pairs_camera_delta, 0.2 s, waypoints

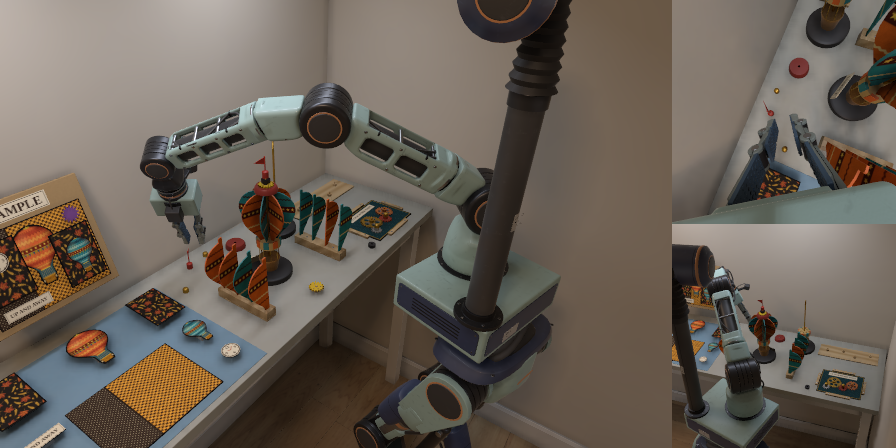R -351 28 1206, -1 57 82, 100 -1 1, 24. Base. Camera 794, 3 -85 -52

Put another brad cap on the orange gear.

position x=-14 y=+50 z=-11 rotation rx=+3.5 ry=+1.0 rz=+2.0 | base forward=+0 left=+0 turn_left=+0.0
